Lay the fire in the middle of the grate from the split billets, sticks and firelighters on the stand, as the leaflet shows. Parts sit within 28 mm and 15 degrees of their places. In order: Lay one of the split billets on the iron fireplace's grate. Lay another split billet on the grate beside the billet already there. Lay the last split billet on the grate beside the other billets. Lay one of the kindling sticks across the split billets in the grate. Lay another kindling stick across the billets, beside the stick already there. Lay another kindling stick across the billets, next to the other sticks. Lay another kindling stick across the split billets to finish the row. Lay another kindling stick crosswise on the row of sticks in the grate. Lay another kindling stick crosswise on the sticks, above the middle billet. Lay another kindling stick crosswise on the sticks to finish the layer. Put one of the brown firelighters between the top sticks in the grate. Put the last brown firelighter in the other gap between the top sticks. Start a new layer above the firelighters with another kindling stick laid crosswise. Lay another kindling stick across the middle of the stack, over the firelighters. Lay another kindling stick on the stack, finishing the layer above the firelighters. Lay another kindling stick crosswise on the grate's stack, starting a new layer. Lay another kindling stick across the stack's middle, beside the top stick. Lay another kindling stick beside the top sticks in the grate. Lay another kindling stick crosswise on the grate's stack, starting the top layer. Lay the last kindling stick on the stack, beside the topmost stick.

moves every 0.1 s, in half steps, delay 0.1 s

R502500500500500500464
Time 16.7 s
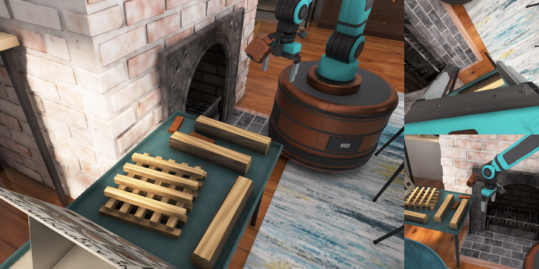C537 R576617493500600500568500427110

R499500490508502495500
R494500476519506486500
R489500465528508479500
R486500457534510475500
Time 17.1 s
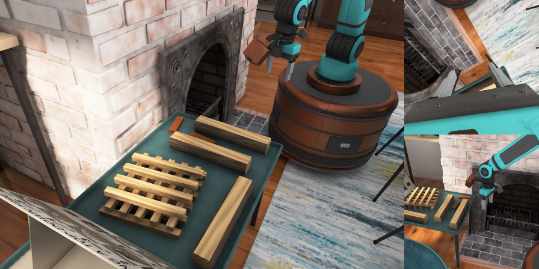C537 R575616491506599508566502425074

R488498455536512473500
R490498455538512475500
R490498457538512475500
R490498457538510475500
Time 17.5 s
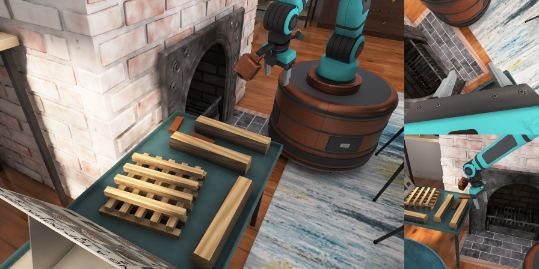C537 R573616483522594528562509422074

R488496455540512476500
R488496455540512476500
R488494455540512476500
R488494455540510476500
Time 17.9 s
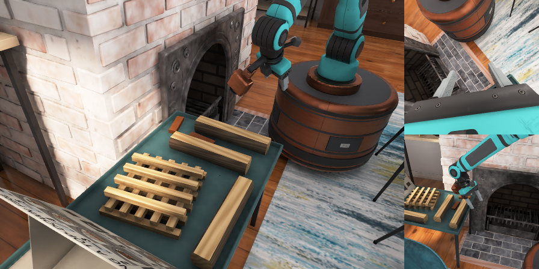C537 R571615476536581546558519421074

R488494453540510476500
R488494453540510476500
R488494453540510478500
R488492453540510478500
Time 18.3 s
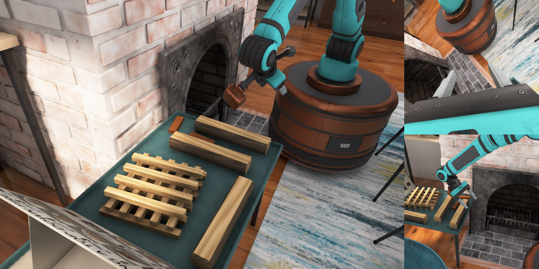C537 R568614468549563560557529423074

R491494463532508481500
R496496476
hold
hold
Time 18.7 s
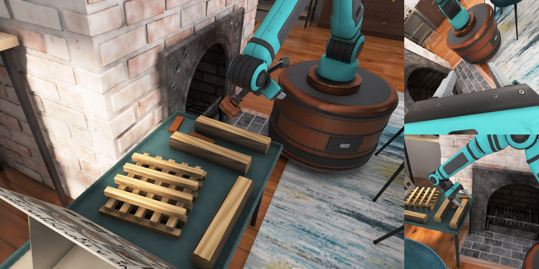C537 R567613463556550566556535425074

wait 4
R504502500
hold
hold
hold
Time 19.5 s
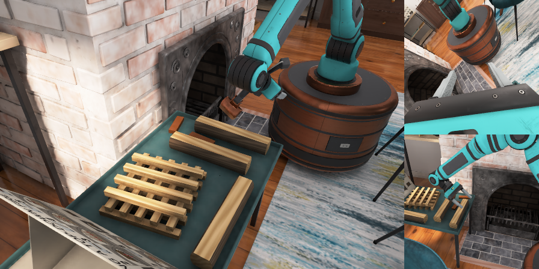C537 R567613463556550566557535425074

R498504498500502502500
R481516488497512508500
R460530475493524515500
R441540465490534519500
R432548460488538521500
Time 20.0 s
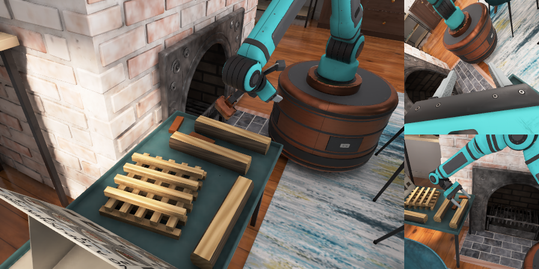C537 R562617460559556558546536419074

R428548456488540523500
R428550456488540523500
R426550456488540523500
R426548454488540523500
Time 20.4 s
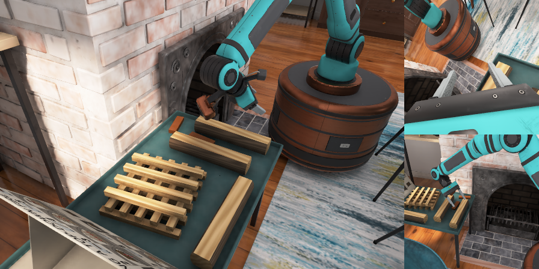C537 R550625452563567540522535409074

R424548454488540523500
R424548452488540521500
R422548453488542521500
R422548453488542521500
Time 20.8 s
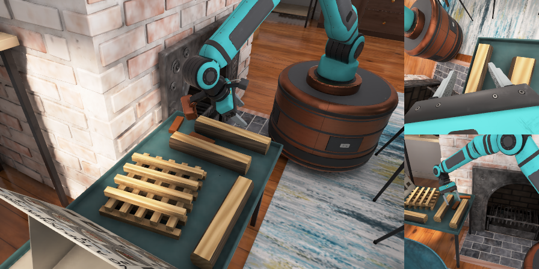C537 R537633444561576521496530405074

R420546453488542521500
R420548453488542521500
R418546455488542521500
R424544456490540519500
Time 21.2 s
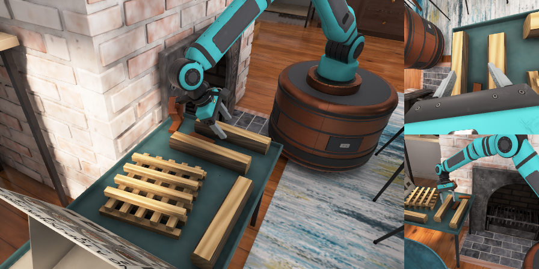C537 R523640436555584502470522407074

R443532467491530515500
R464520479495518510500
R483508489
R495504494498504504500
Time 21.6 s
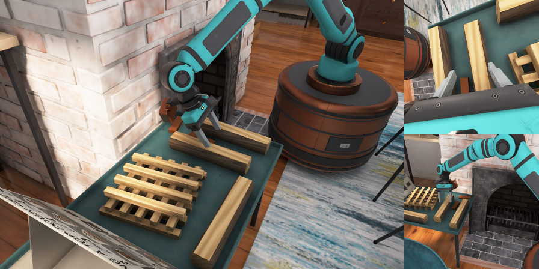C537 R515644432549587492457516411074

hold
R502502500
hold
hold
R498510496
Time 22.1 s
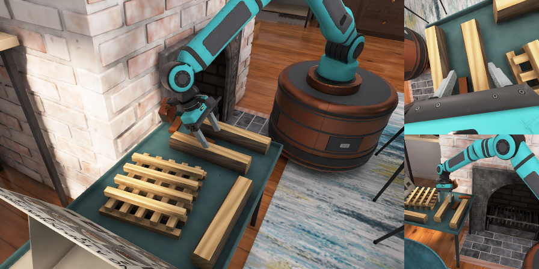C537 R515645432548587491456515412074

R495524492
R495544492
R498558496
R500560500
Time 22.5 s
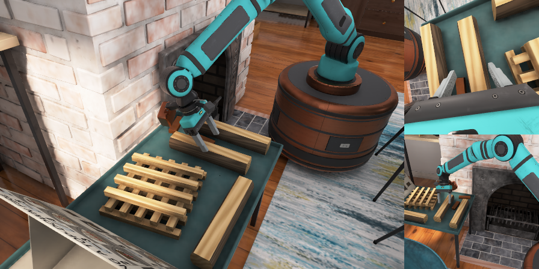C537 R514651431548587491456515412074

R502556500
R502544500
R502532500
R502518500
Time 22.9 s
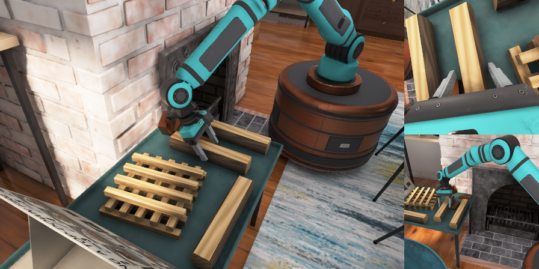C537 R514659431548587491456515412074

R502510502
hold
R502502500500502500470
hold
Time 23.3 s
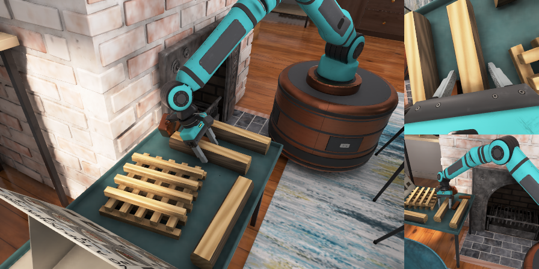C537 R514660431548587491456515412066

hold
R502500500500500500500
R502498500
R502484500
R500468502
R497444510500496500500
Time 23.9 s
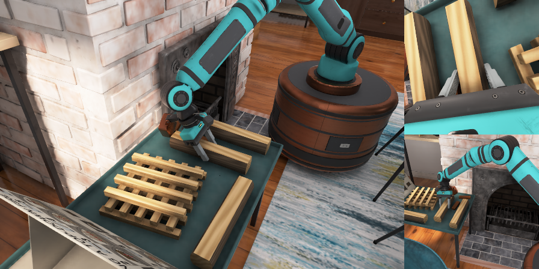C537 R514658431548587491455515412057

R492428525502492502500
R482416548506484501500
R478416566510478501500
R474424575510474501500
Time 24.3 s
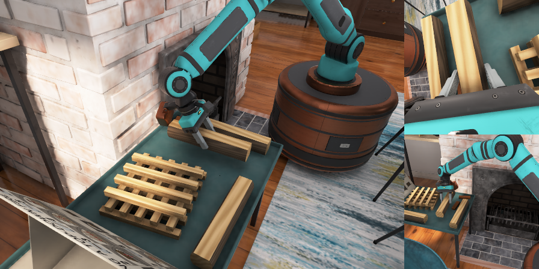C537 R512646437548588497462517409057

R476436570510476501500
R484458550508484501500
R490478527
R499492510502496500500
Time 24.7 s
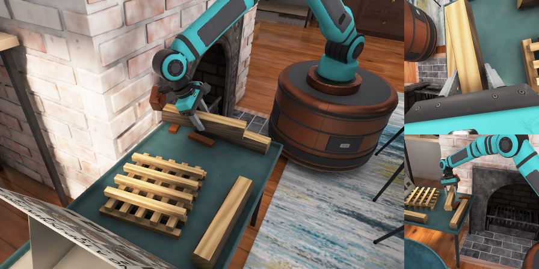C537 R508638446547588506472521406057

R500496502
hold
hold
hold
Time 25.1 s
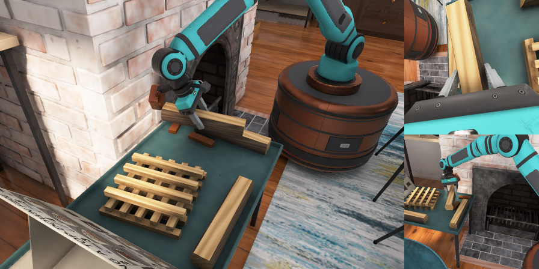C537 R508638446547588506473522406057

B499500500
B492496500
B478489500
B465482500
B457479500
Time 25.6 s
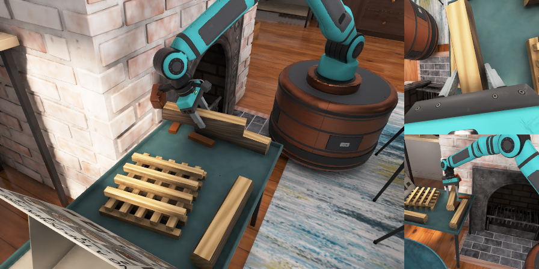C537 R511638453547588507473522406057

B456478500
B462481500
B474487500
B488495500
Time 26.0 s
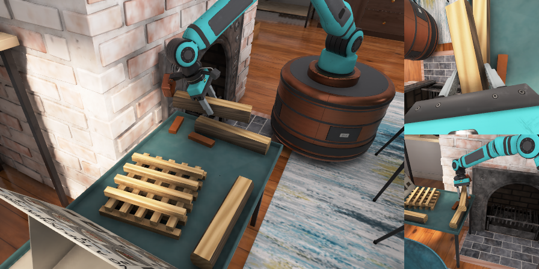C537 R517637471547588506472521406057

B491500500
B482501500
B468501500
B455502500
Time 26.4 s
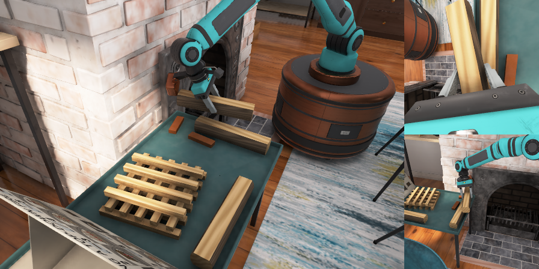C537 R522638475547588507473522406057

B446503501
R502500500 B440503501
B438503500
B439502500
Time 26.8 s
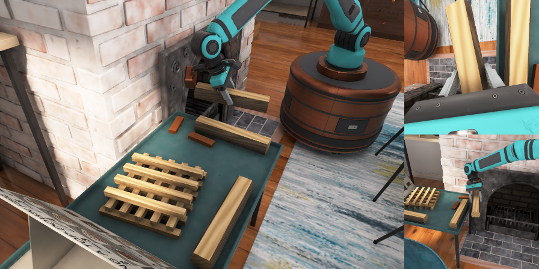C537 R540638491547588506473522406057

B443502500
B448503501
B458503501
B470502500
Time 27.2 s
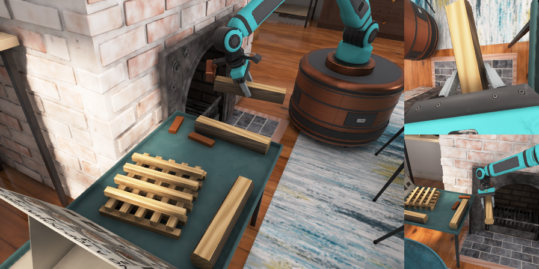C537 R559638506547588506473521406057

B484501500
hold
hold
hold
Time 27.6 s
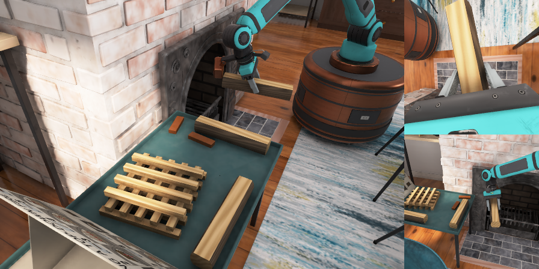C537 R563638510547588506473522406057

hold
R494522525504492500500 B500500500
R486548549508484499500
R478576574512476499500
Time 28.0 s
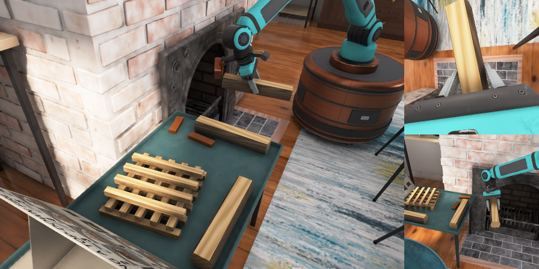C537 R563640512547588508475522406057

R474586589514470499500
R468594597516466499500
R465596601516464499500
R461596602516464499500
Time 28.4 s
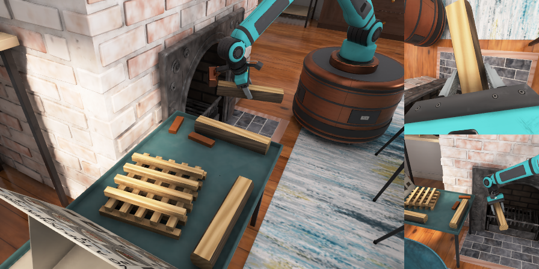C537 R558655526545586523492530405057

R459596602516464499500
R453594603516464501500
R447592603514464501500
R438586600514462501500
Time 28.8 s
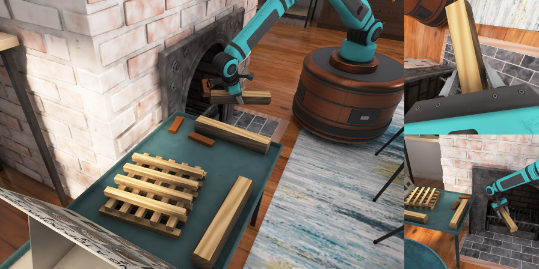C537 R550671543539583539511538408057

R432584598514462501500
R424580597514462501500
R420578597514462501500
R416574594514462501500
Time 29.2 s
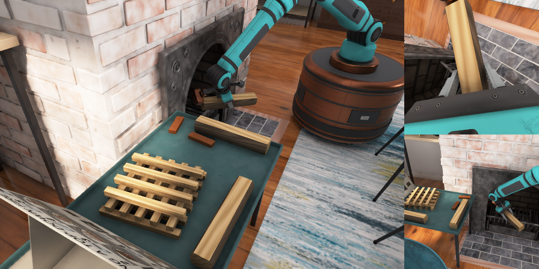C537 R539685559529580553531545416057

R412572592514462501500
R408570590514464501500
R403566587512464501500
R397562583512466499500
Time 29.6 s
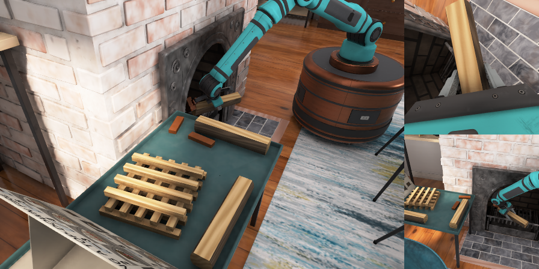C537 R524698574517575564548550428057

R390556578510468497500
R386554572510470497500
R382548569508472495500
R377546565508474495500
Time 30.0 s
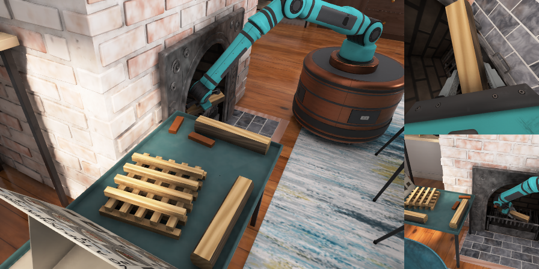C537 R505708587506572570561553441057

R375544563506474495500
R375544559504476498500
R375544559502476498500
R377546561500476498500
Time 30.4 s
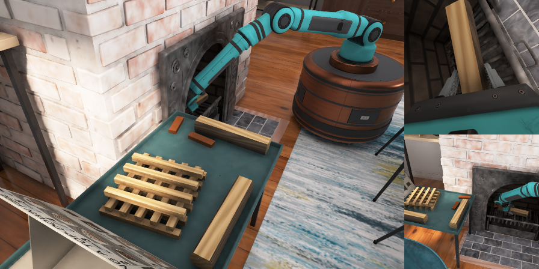C537 R485716596498570572570552451057

R381552565496476498500
R392558570490478499500
R406562574486480497500
R430562570482484498500
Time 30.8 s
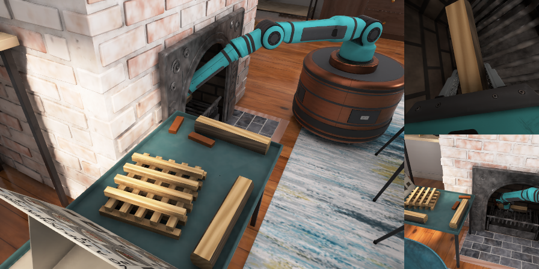C537 R465726607491572568577549459057

R455556560482490500500
R475544540484494501500
R490534525490498501510
R499520512496498500509
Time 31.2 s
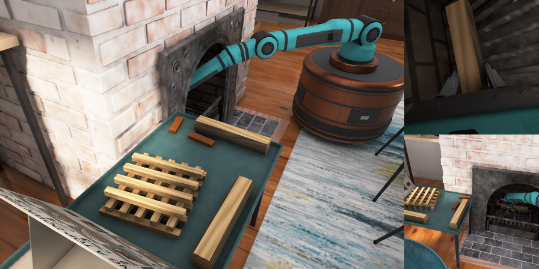C537 R457735616488579560580544459057

R504512504
hold
hold
hold
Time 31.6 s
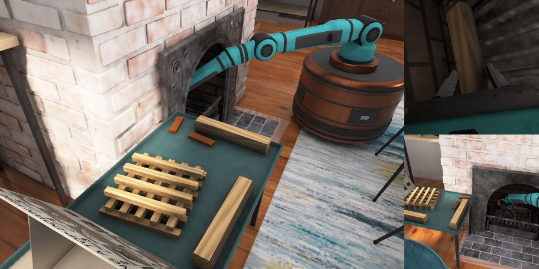C537 R457738617488580559580543459066

R504496500
R505482490
R508466475
R518448452506500501500
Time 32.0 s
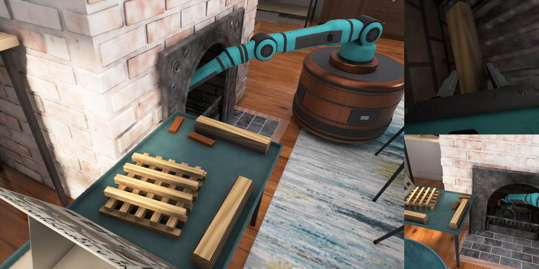C537 R457737616488580559580543459066

R530436433512500501500
R553432417514498501500
R571430414514494499500
R581438419510492497500
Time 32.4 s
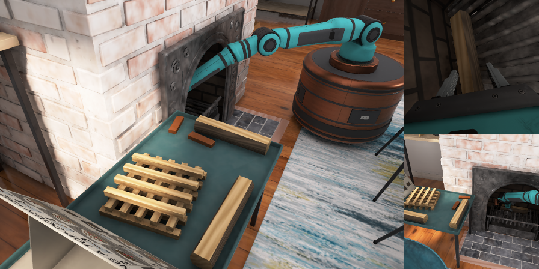C537 R462727605487576564580546462066

R581450435506494495500
R559468459502496496500
hold
hold
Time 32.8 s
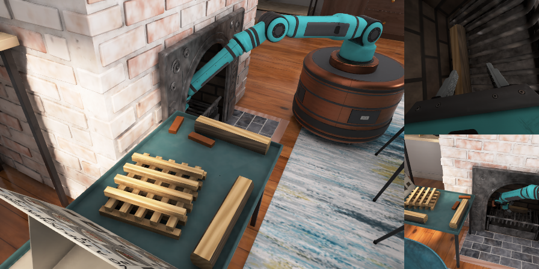C537 R474719595485574566583546467066

hold
hold
R502498502
R516492495500498500508
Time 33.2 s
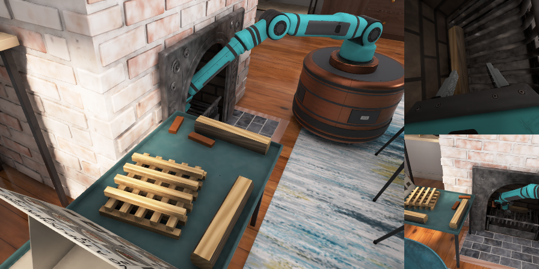C537 R474719594486574566583545467066

R540480480498496500500
R569466466494492499500
R595452458490488497500
R610444454484486495500
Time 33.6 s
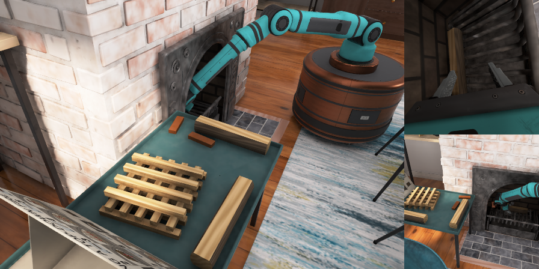C537 R481716591484575564584544469074

R618440454481484494500
R618438450477484492500
R616438444475484492500
R604434431473484494500
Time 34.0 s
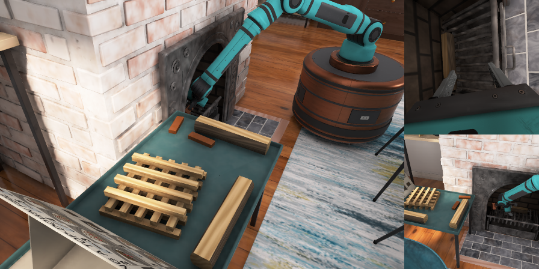C537 R500706583481582554588538473074

R591432416472486498500
R570428400470492501500
R548426387468498503500
R524424381468504505500
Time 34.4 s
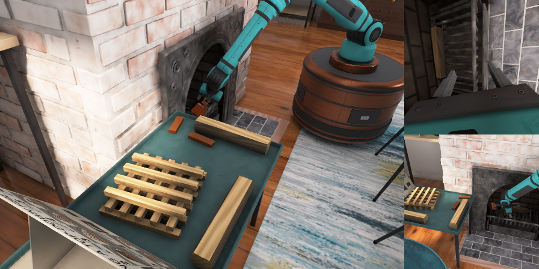C537 R515695569478590539591533474074

R505422377466508507500
R491420374465512509500
R481420375465516509500
R473420376465518509500
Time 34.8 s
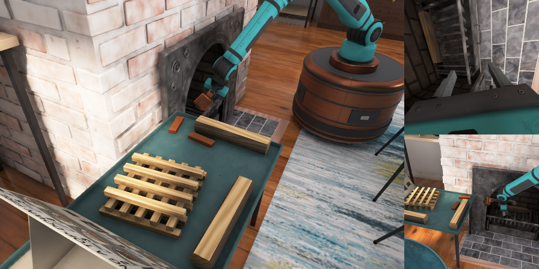C537 R516682549476594523588531464074

R469422376464518507500
R467422376462518507500
R465420377462518507500
R463422377463518509500
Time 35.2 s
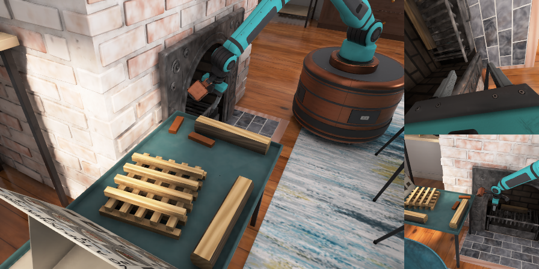C537 R511669528474596506582526449074

R461422377463518509500
R461424375461516507500
R461426373461516507500
R463430373461516507500
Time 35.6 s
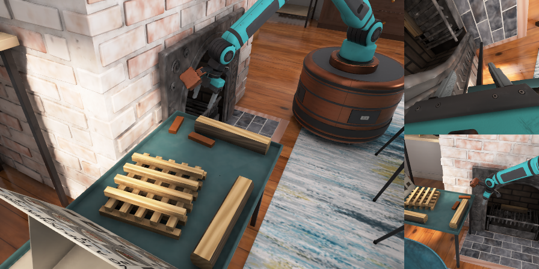C537 R505656508469594488575517436074

R462436369461516507500
R462444367461516509500
R462456361461516509500
R464466359461514509500
